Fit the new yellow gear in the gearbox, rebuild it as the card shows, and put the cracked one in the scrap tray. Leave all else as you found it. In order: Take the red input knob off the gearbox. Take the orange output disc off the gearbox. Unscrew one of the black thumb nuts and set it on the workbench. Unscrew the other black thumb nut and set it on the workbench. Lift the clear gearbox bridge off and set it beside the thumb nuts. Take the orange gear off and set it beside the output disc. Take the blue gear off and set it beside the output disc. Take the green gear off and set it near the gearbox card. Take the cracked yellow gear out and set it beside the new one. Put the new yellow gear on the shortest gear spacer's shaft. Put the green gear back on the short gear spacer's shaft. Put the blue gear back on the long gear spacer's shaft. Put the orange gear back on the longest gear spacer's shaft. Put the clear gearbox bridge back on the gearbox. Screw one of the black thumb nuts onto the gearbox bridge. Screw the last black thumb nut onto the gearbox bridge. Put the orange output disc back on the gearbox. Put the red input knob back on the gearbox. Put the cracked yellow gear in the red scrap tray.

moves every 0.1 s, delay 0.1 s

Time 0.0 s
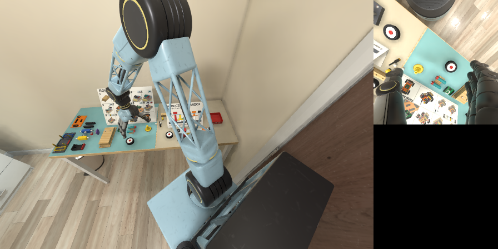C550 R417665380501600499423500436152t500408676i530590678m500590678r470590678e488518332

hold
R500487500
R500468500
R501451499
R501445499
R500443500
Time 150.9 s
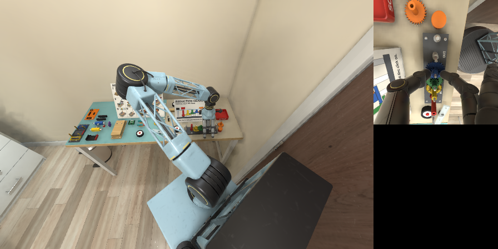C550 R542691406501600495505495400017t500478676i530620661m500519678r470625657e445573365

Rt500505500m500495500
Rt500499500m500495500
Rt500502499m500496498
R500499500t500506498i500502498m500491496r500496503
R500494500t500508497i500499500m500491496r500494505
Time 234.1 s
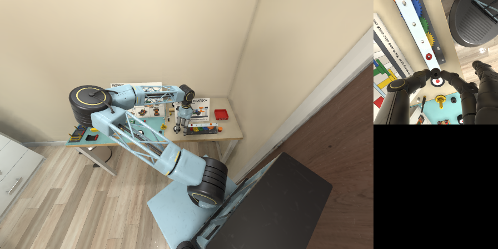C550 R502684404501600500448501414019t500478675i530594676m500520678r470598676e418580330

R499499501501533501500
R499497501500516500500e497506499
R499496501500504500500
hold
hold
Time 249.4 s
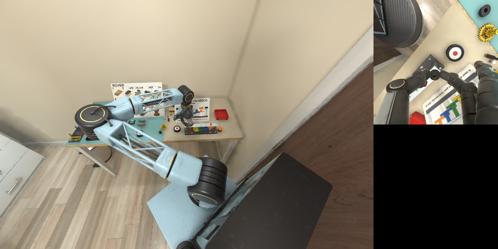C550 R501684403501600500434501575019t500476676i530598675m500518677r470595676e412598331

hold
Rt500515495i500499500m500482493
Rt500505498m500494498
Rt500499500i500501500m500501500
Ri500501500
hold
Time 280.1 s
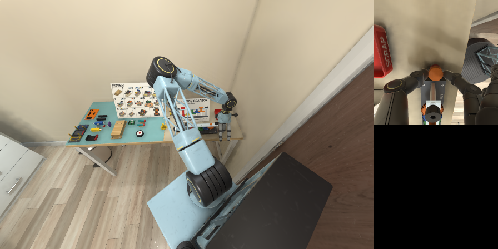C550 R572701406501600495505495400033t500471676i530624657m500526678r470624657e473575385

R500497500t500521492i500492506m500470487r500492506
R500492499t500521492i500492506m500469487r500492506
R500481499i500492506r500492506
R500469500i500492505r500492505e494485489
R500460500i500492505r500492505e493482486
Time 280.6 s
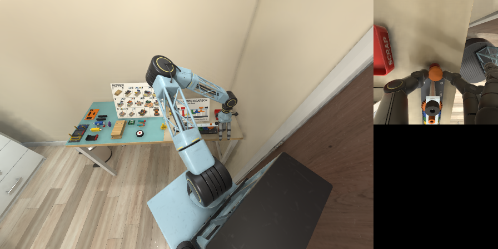C550 R572696406501600496505496400029t500472675i530612667m500525677r470612667e472571382

R500457500i500492505r500492505e495480485
R489464500i500492505r500492505
R469476500499500501500i500492505r500492505
R453490500i500492504r500493504
R449502501
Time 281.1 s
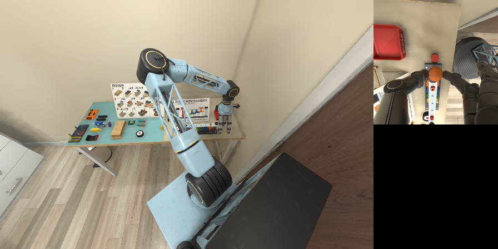C550 R564678406501600496505496400029t500472675i530600674m500525677r470600674e462562370

R461511500e471507483
R481515500
R496512501
R501506500
hold
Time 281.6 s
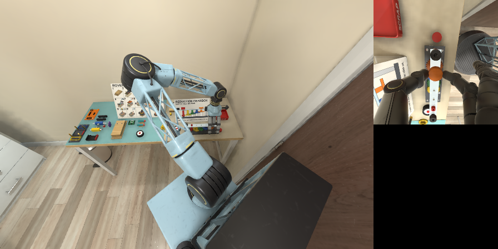C550 R551684406501600495505495400029t500472675i530596676m500525677r470597676e454565367

hold
hold
hold
hold
R501500501
R502500502
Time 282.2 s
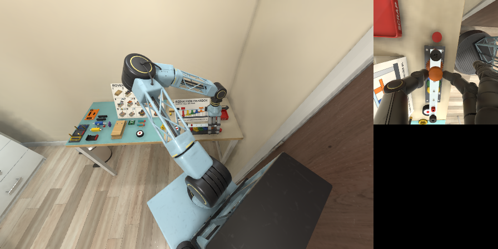C550 R551683406501600495505495400029t500472675i530596676m500525677r470597676e455565367

hold
hold
hold
R500502500
R500503500
R500504500
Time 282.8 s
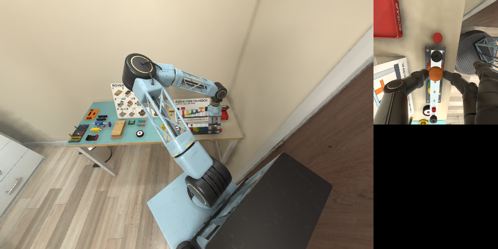C550 R551684406501600495505495400029t500472675i530596676m500525677r470597676e455566368

R500505500
R500506500
R499507500
R500507500
hold
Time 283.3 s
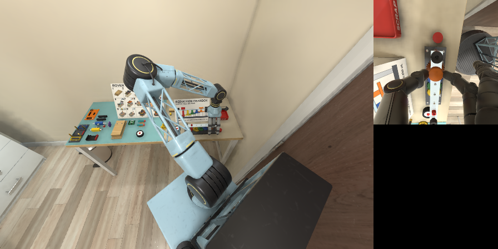C550 R551687406501600495505495400029t500473675i530596676m500525677r470597676e455567369

hold
R500501500
R500498500
hold
hold
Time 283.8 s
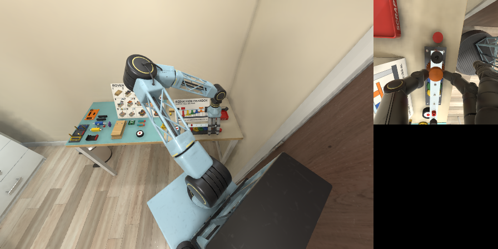C550 R551686406501600495505495400029t500473675i530596676m500525677r470597676e455566368

hold
Rt500510497i500499500m500484495
Rt500499500i500501500m500499500
Ri500501500m500501500
hold
Rt500499500i500499500
R500499500m500500499
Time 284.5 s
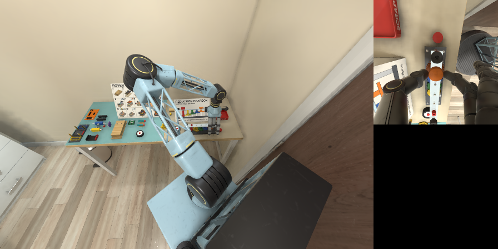C550 R551686406501600495505495400034t500471675i530597676m500528678r470597676e455566368

R500494500t500496500m500503500
R500488500t500496500m500504500
R500483499m500503500
R504482499i500514493m500502500r500513492
R521485500i500520489r500517490e513496507
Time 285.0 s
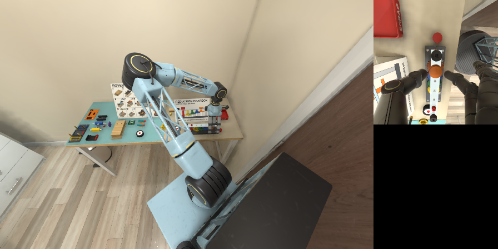C550 R551681406501600495505495400041t500467675i530596676m500531678r470597676e455563366

R540490500t500499500i500519488m500501500r500516490e527500520
R550501499i500513490r500516489
R547510498i500510492r500511491
R529520499t500499501i500508494r500508493
R510527500r500504496
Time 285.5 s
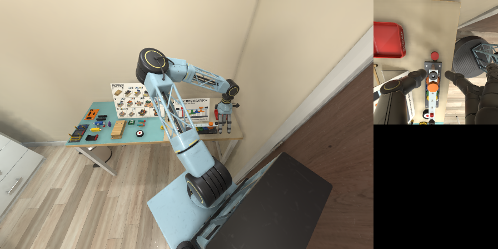C550 R572680406500600495505495400043t500466675i530622659m500532678r470621660e472564378

R500531500
R499532500i500502498
R500529500e501517511
R499523500r500501500
R499513500
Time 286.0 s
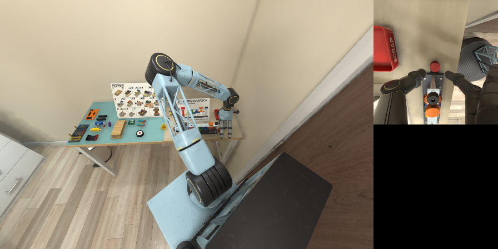C550 R573696406500600495505495400044t500465676i530623659m500532678r470624657e473573384

hold
hold
hold
hold
R500509500
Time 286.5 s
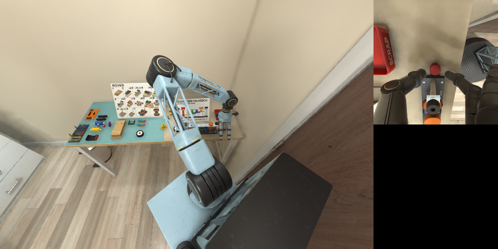C550 R573698406501600495505495400044t500465676i530623659m500532678r470625657e474573385

R500518500
R500517500500500499500
R500509499
hold
R500503499
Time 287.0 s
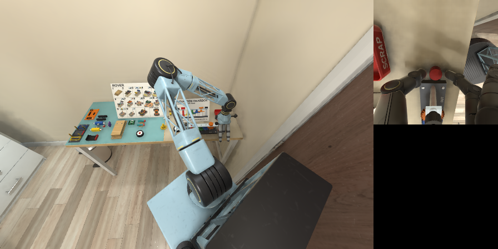C550 R573704406502600496505495400044t500465676i530623659m500532678r470625657e474576387

hold
hold
R500501499t500504500i500502498m500497500
R500499499t500505500m500496500
Rm500496500
Rt500505500m500496500
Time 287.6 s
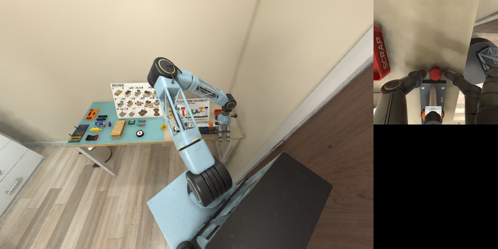C550 R573704406501600496505495400038t500468676i530622659m500529678r470625657e474576386

Rt500505500m500496500
Rt500505500m500496500
Rt500505500m500496500
Rt500501500m500501500
Rt500507497i500501499m500489496r500498502
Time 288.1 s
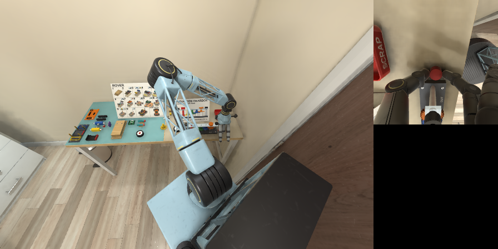C550 R573704406501600495505495400029t500474676i530622659m500526678r470625657e474576386

Rt500515494i500497502m500477491r500495505
Rt500520492i500494505m500469487r500492507
R500499500i500492506r500492507
R500494500i500494504r500492506
R500486500i500496503r500492506
R500474499i500499500r500493505e496487491
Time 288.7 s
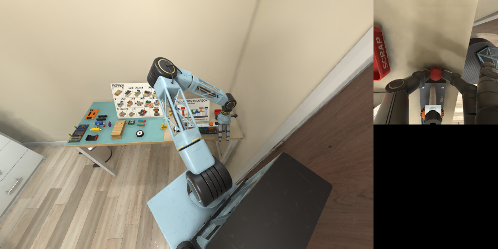C550 R573702406501600495505495400025t500475675i530608670m500523677r470614666e474575385

R500464499r500493505e494482487
R500457500i500501499r500496503e494478484
R499454500i500495503r500498501e494477482
R493458500i500493504r500500499e490479480
R485465499e484483479
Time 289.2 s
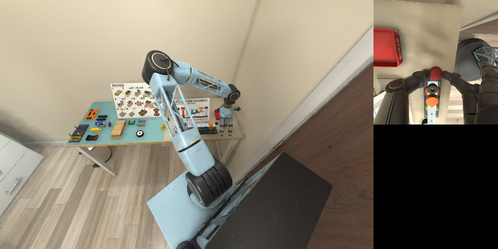C550 R572681406502600496505496400025t500475675i530606671m500523677r470605672e470563376

R471475499e475489476
R460485499i500496502e468493472
R452494499e464497470
R449500499e464500470
R449505499e465503471
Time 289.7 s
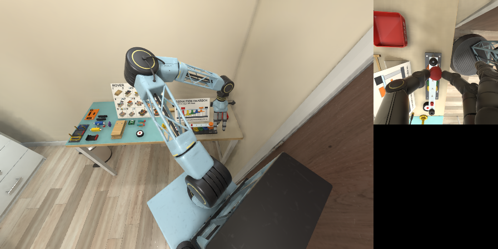C550 R553672405502600496505496400025t500475675i530599675m500523677r470602674e453560361

R449508499i500498501e467506471
R449511498e469507471
R449513498e471507471
R451513499e474508473
R456513499e478508476
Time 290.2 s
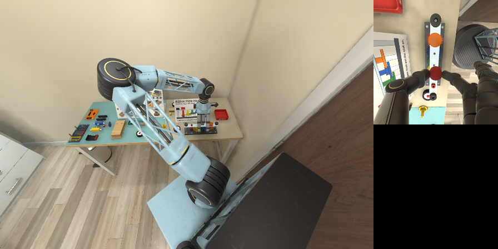C550 R526677404502600495505495400025t500475675i530597676m500523677r470602674e436564345

R467511499e484507483
R479508499500500501500e491505490
R490505500
R496502500
hold
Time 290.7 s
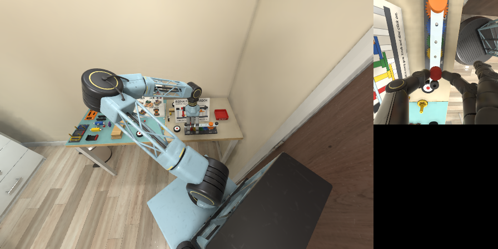C550 R513682404502600495505495400025t500475675i530597676m500523677r470602674e430566339

hold
hold
hold
R501500501
R502500501
hold
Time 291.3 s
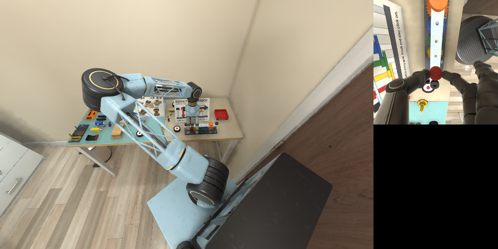C550 R513682404501600495505495400025t500475675i530597676m500523677r470602674e431566340

hold
R500500500
R500501501
R500503501
R500504500
R500505500
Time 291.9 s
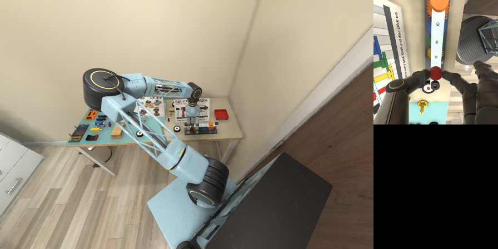C550 R513683404501600495505495400025t500475675i530597676m500523677r470602674e431567340

R500505500
R500506500
R500506500
hold
R500504500
R500502500
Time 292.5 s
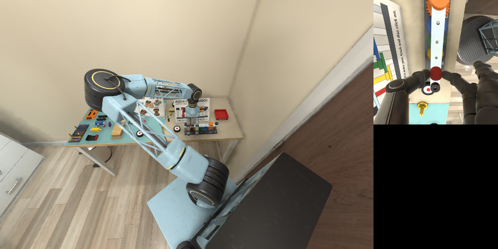C550 R513684405501600495505495400025t500476675i530597676m500523677r470602674e431567341

R500500500
R500499500
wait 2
Rt500513496m500480493r500504498
Rt500503499m500495499r500501499
Rt500499500m500501500r500499500
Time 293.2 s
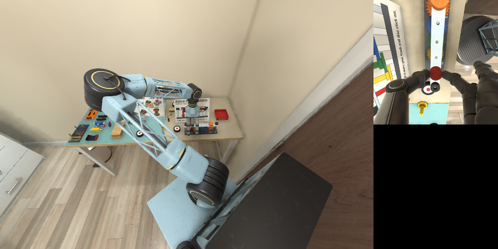C550 R513684404501600495505495400026t500475675i530597676m500524677r470603673e431567341

Rr500499501
Rt500499500
Rm500500499
R500495500t500495500i500505497m500503500r500503498
R500488500500502500500t500495500m500504500r500504498
